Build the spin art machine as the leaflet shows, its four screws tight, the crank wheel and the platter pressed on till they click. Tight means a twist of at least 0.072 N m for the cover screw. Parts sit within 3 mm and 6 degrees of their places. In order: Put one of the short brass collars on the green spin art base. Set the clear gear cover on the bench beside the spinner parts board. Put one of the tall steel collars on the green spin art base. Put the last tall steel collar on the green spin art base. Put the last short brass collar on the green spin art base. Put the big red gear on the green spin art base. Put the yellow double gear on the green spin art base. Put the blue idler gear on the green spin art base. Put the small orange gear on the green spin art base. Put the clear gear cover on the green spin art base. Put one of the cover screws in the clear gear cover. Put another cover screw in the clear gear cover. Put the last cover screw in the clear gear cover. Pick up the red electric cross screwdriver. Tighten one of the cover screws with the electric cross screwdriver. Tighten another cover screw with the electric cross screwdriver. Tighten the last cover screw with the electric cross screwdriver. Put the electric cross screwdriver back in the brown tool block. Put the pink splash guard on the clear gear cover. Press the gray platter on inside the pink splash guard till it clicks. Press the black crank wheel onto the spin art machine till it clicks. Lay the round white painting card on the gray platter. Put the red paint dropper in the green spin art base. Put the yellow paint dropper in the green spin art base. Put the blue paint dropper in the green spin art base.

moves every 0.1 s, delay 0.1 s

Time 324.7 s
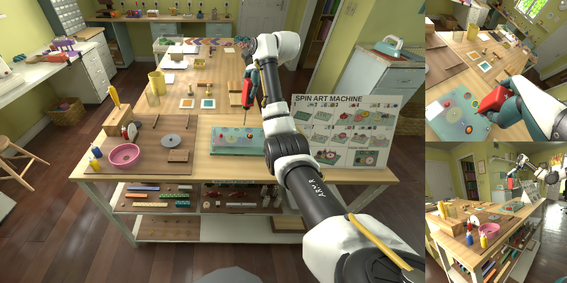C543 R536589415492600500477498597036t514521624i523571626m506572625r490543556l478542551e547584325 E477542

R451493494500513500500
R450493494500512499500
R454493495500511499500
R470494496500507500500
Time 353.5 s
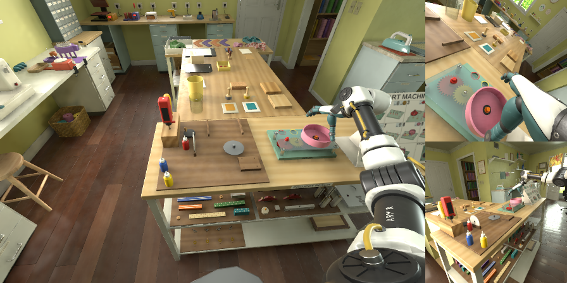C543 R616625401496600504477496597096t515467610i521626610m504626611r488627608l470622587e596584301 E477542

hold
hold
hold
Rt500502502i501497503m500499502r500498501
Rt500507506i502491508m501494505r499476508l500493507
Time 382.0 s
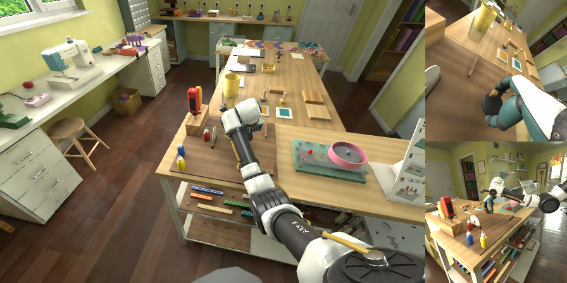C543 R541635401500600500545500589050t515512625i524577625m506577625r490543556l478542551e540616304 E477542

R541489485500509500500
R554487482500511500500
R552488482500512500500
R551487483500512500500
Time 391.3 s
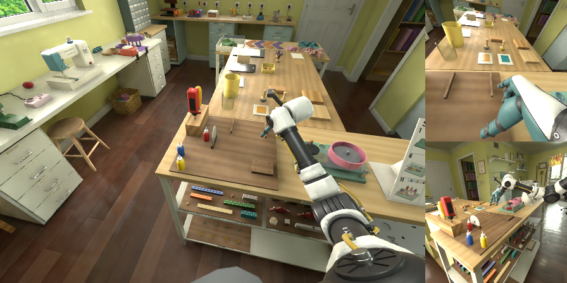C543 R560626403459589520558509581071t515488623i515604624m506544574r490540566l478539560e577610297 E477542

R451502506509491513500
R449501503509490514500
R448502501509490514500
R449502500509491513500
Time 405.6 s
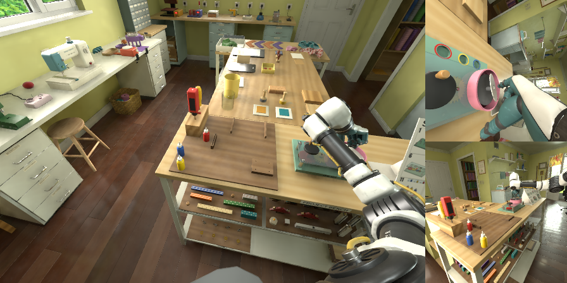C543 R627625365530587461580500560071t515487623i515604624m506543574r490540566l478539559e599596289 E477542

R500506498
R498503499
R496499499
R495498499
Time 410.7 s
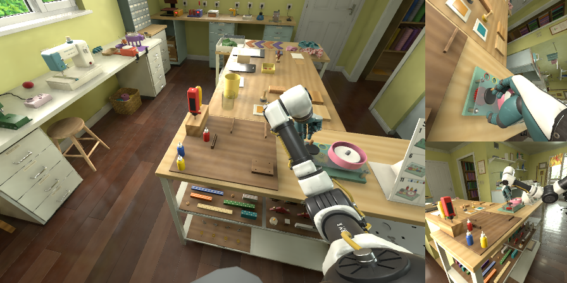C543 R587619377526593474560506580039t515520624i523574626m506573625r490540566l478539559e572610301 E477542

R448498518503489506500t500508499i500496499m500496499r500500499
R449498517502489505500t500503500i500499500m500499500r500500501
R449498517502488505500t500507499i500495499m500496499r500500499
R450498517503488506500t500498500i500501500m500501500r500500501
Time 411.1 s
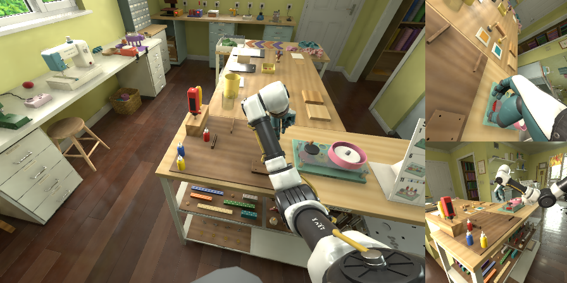C543 R565618386522596481545507589031t515524624i523571625m506570625r490540566l478539559e553612306 E477542

R450498517503489506500
R449498517503489506500m500502501
R448498517503488506500
R449498517503488506500
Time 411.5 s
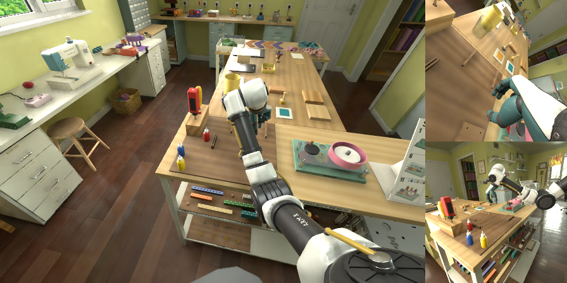C543 R544619394517598488530507595033t515522624i523571625m506571625r490540566l478539559e538611309 E477542

R449498517503489506500
R450498517503489506500
R449498517503489506500
R449498517503488507500
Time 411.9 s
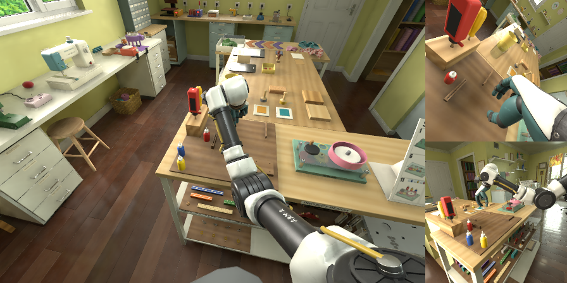C543 R523619402511599494513505599034t515522624i523571625m506571625r490540566l478539559e526606311 E477542

R450498517503488507500
R453500516503489506500
R463508512503492504500
R477517507502495503500
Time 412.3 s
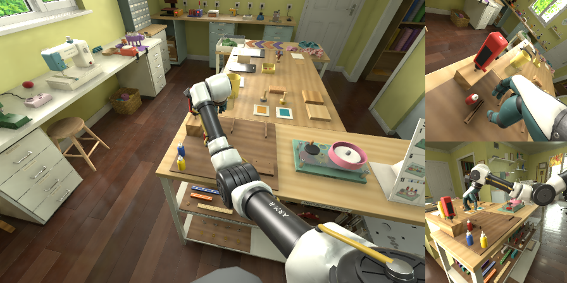C543 R502619410502600498496502600034t515522624i523571625m506571625r490540567l478539559e516599314 E477542

R490521502
R498519500
R500511499
hold
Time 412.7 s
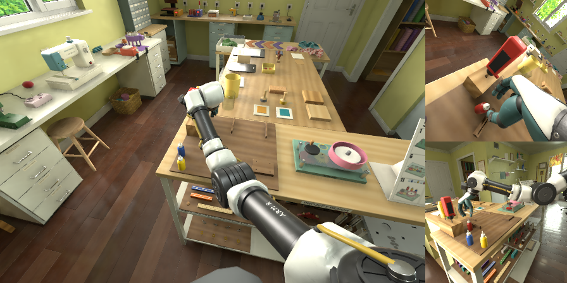C543 R496627413500600499491501600034t515522624i523571625m506571625r490540567l478539559e515599313 E477542

R500498498
hold
hold
hold
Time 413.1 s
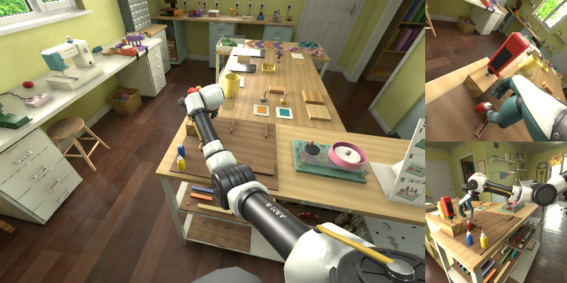C543 R496628412500600500491500600034t515522624i523571625m506571625r490540567l478539559e515600313 E477542

R500509498
R501519497
R501521497
R500514499
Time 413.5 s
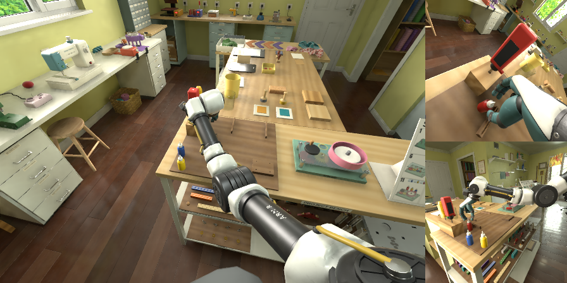C543 R496634412500600499491501600034t515522624i523571625m506571625r490540567l478539559e515601312 E477542

R499507499
hold
hold
hold
Rt500504500i500496500m500495500
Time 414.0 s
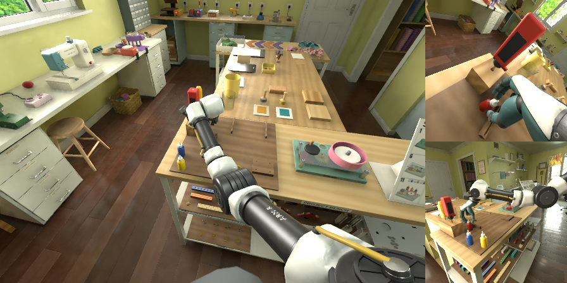C543 R496637412500600500491500600034t515522624i523571625m506571625r490540567l478539559e516602311 E477542

hold
Rt500504500i500496500m500495500
Rt500504500i500496500m500495500
Ri500496500m500495500
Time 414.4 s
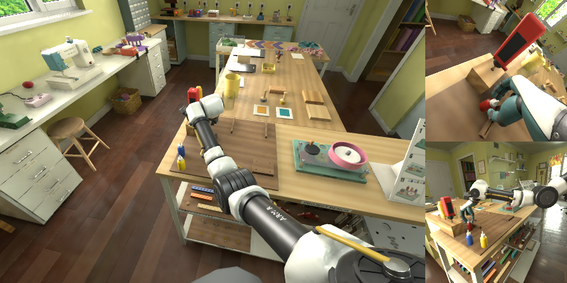C543 R496637412500600500491500600025t515526624i523567625m506566625r490540567l478539559e516602311 E477542

Rt500503500i500496500m500495500
Rt500503500i500496500m500495500
Rt500503500i500496500m500495500
Rt499503500i500496500m500495500
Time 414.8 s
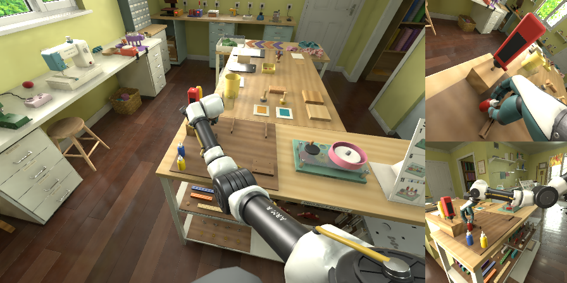C543 R496637412500600500491500600016t516530624i523562625m506559625r490540567l478539559e516602311 E477542

Rt499504500i500496500m500499499
R500498498t500499500i500496500m500500499
Rt500501500i500499500m500499499
Rt501506498i499498499m500496499r500500499
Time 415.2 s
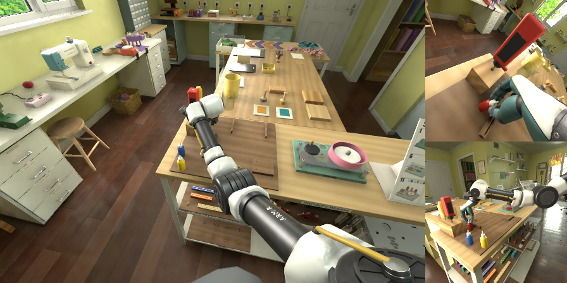C543 R496637412500600500491500600013t515530625i524558626m506558625r490540567l478539559e516602311 E477542

Rt501512497i499497498m500494498r500500497l501500497
Rt501510498m500495499
R499497499t501510497i500496499m500495498r500500497
R499493499m500494498r500500497l501500498
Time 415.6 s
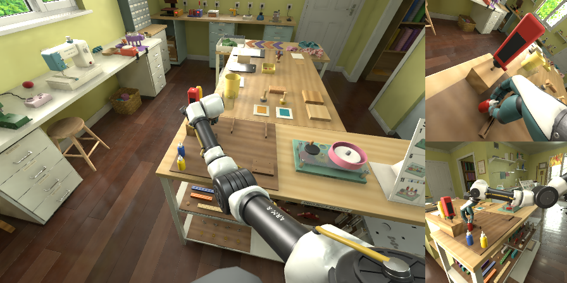C543 R496636412500600500491500600011t515532624i523559625m506557625r490540564l479539557e516602311 E477542

R500485498r500500497l501501498
R507469499i499494498r500500497l500500498
R517459501t500510498m499494497r500500497l500500498
R533469504t500511497i498494498l500500498
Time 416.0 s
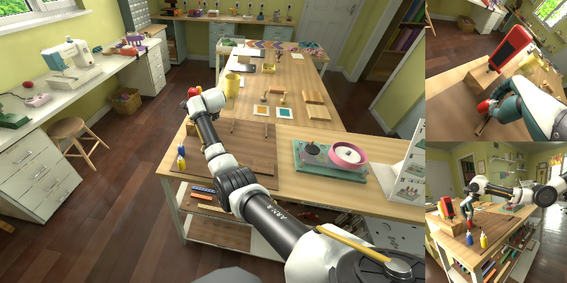C543 R498628412500600500491500600010t516532624i524559625m507556626r490540560l479539554e516601312 E477542

R547487505t501511497r500501497l500501498
R556498506t501512496m500494497
R557498507l500501499
R555498506i499493498r499501499l500501499
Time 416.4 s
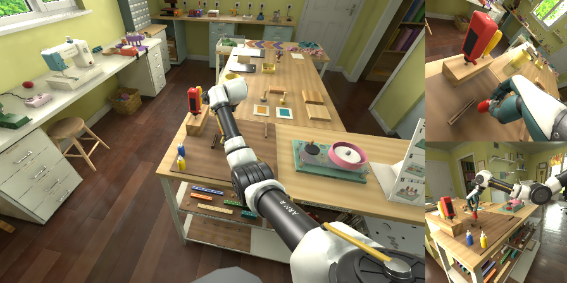C543 R518624415500600500491500600010t515532624i523559625m506556625r491541557l479540552e527601315 E477542

R556498506
R555498506t501513496r499501499l500501499
R556497505r500502499
R556498502
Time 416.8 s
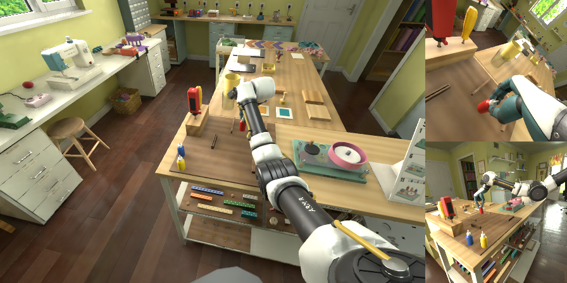C543 R541624418500600500491500600010t515533624i524559625m506556625r490542556l478542551e543599318 E477542

R556497499
R556497494
R556497488
R555498484
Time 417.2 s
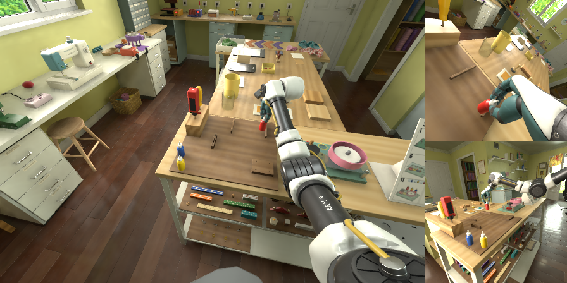C543 R565624417500600500491500600010t515533624i524559626m506556625r490543556l478542551e558597317 E477542

R554498483
R553498483
R554498483
R554497483
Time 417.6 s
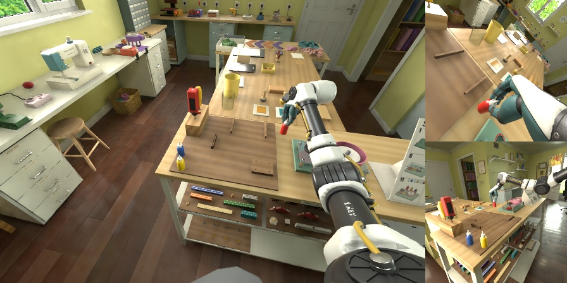C543 R588624411500600500491500600010t515533624i524559626m506556625r490543556l478542551e576595311 E477542

R553498483
R552501483
R545506485
R528513490
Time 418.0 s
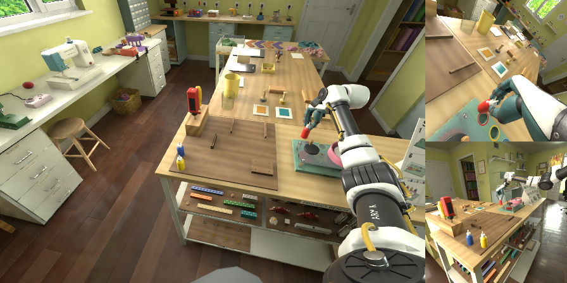C543 R610625404500600500491500600010t515533624i524559626m506556625r490543556l478542551e589589305 E477542

R509517495
R499512498
R498503498
hold
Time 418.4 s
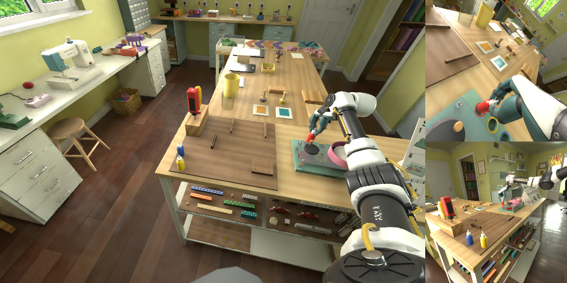C543 R615631403500600500491500600010t515533624i524559626m506556625r490543556l478542551e591588303 E477542

hold
R499498498t501512496i498493497m500493496
hold
hold
hold
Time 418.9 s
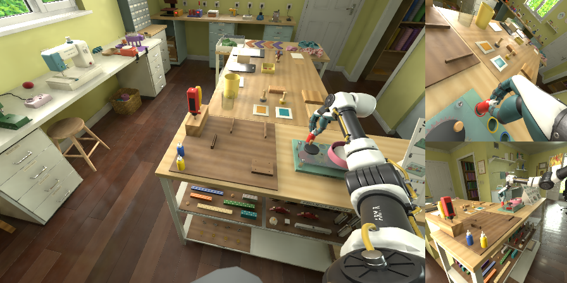C543 R615631403500600500491500600010t516532624i523558625m507555625r490543556l478542551e591589304 E477542

hold
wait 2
R498498497
hold
R499497497
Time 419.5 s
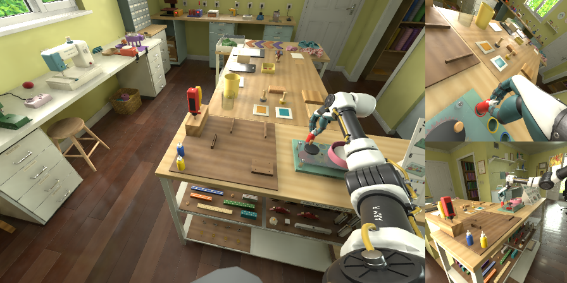C543 R614631403500600500491500600010t516532624i523558625m507555624r490543556l478542551e591589303 E477542

hold
hold
R500500496504500497500
R501501494507500495500
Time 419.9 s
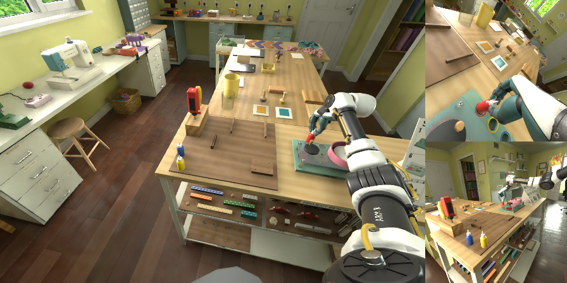C543 R614631403500600500491500600010t516532624i523558625m507555624r490543556l478542551e591589303 E477542

R501501494506500496500
hold
hold
hold
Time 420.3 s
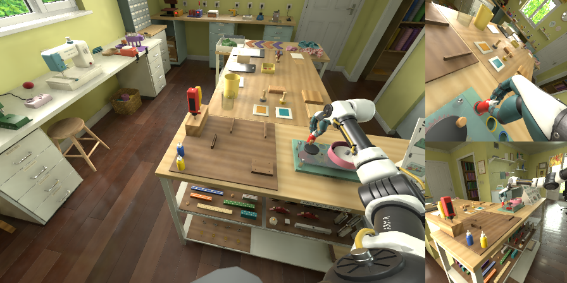C543 R615632402505600507491494599010t516532624i523558625m507555624r490543556l478542551e596590297 E477542

hold
Rt499513497i499494498m499494497
hold
hold
